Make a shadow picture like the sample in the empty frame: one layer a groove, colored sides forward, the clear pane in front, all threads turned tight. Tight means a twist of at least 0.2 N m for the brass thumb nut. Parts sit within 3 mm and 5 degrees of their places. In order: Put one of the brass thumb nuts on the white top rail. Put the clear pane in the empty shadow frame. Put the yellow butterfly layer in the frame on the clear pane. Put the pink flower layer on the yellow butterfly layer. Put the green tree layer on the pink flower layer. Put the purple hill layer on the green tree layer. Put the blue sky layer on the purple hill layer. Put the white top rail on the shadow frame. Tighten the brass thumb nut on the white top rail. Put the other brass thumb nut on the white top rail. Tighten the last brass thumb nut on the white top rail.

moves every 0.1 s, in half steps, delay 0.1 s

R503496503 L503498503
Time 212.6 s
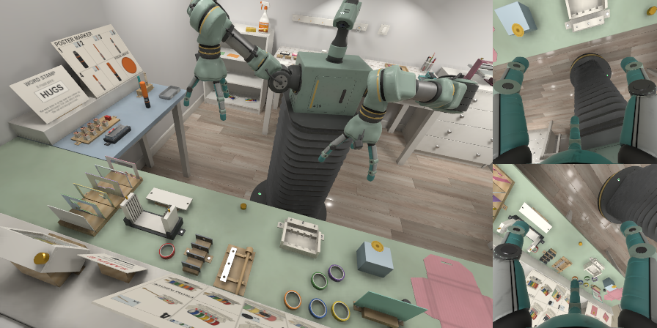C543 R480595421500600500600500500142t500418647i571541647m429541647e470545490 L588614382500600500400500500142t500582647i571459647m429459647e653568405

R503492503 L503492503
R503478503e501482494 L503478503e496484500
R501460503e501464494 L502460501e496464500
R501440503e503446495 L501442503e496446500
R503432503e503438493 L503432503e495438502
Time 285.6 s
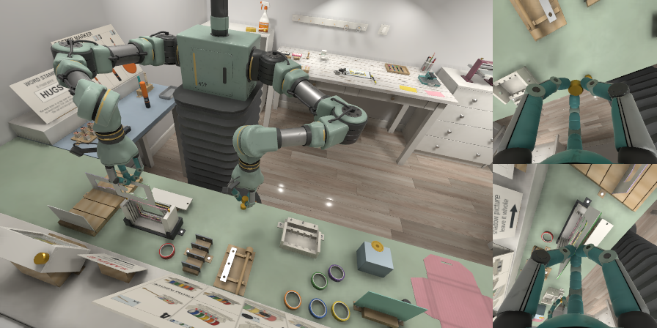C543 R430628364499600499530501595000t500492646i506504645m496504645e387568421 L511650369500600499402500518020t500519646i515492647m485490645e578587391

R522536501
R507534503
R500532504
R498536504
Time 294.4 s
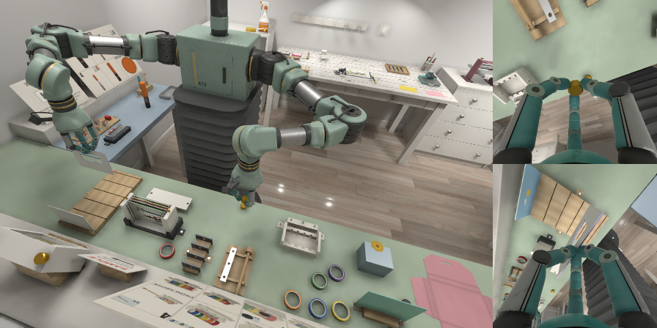C543 R382627395500600500529500596000t500493646i506505645m495505646e349567458 L511650369500600499402500518020t500519646i515491646m485490646e578587391

R537498477
R565498460
R586496443
R604496433
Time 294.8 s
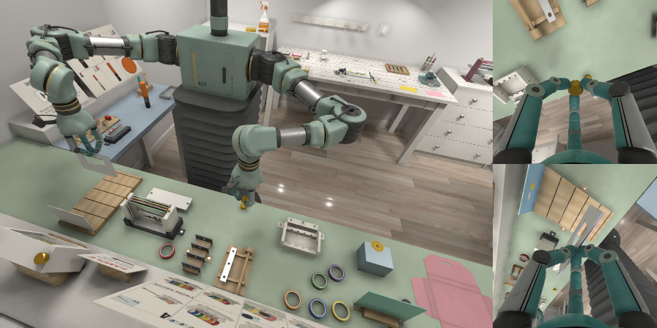C543 R390627390500600500529500596000t500493646i506505645m495505646e354567450 L511650369500600499402500518020t500519646i515491646m485490646e578587391

R613496427500500500500
R616496426
R616496426
R616496426
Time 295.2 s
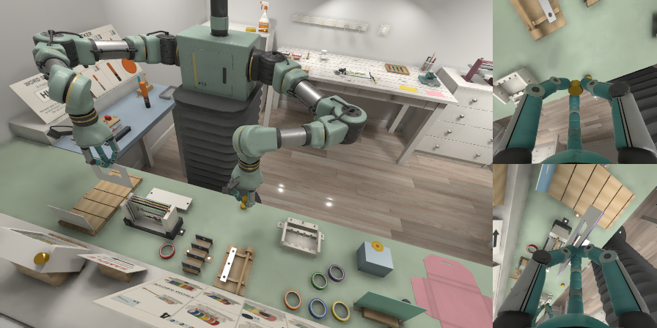C543 R408627377500600501529499596000t500493646i506505645m495505646e367567435 L511650369500600499402500518020t500519646i515491646m485490646e578587391

R615498428
R612502430 Lt501491496i491505496m511508494
R603508435m528481473
R575522453
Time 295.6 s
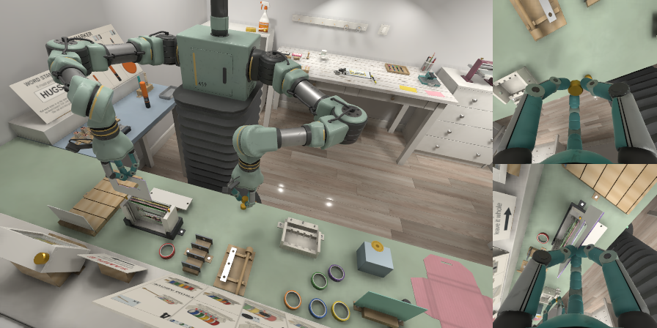C543 R426627365500600501529499596000t500493646i506505645m495505646e384567422 L511650369500600499402500518020t500519646i514491646m485490646e578587391

R546536473
R518538489
R505534498499500497500
R501532503
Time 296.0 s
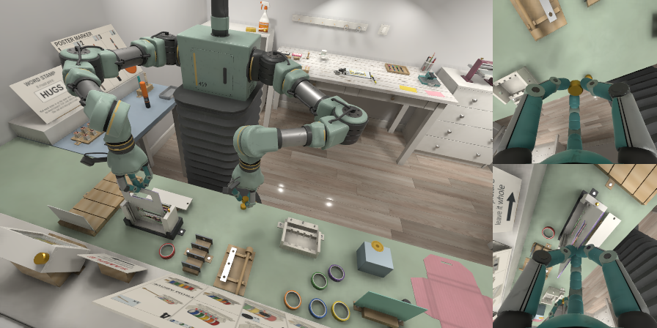C543 R432633361500600501529499596000t500493646i506505645m495505646e390571419 L511650369500600499402500518020t500519646i514491646m485490646e578587391

R500536504
R498548504
R498562504
R498570504
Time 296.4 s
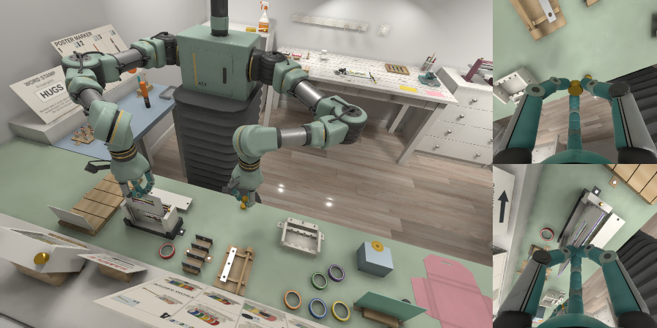C543 R432641361501600501529499596000t500493646i506505645m495505646e390576418 L511650369500600499402500518020t500519646i514491646m485490646e578587391

R498572504
R498564504
R498554504
R498538504
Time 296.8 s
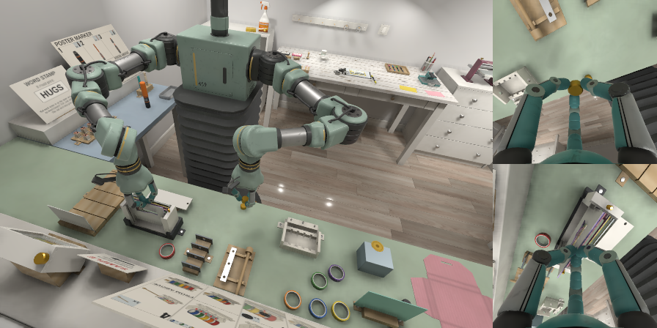C543 R432652361501600501529499596000t500493646i506505645m495505646e390583418 L511650369500600500402500518020t500519646i514491646m485490646e578587391

R500522504
R500510504
hold
hold
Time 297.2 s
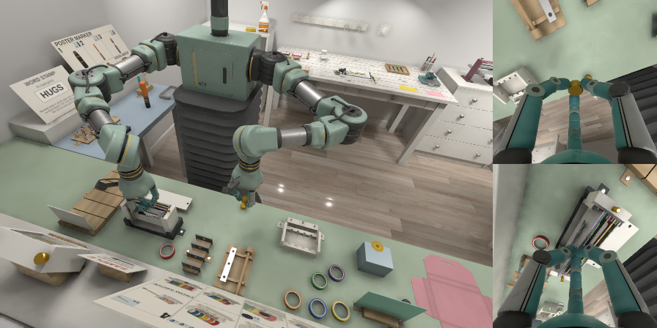C543 R432655361501600501529499596000t500493646i506505645m495505646e391585418 L511650369500600499402500518020t500519646i514491646m485490646e578587391

Rt500524484m529481472
hold
Rm528482474
hold
hold
R496496505
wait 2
R498498504
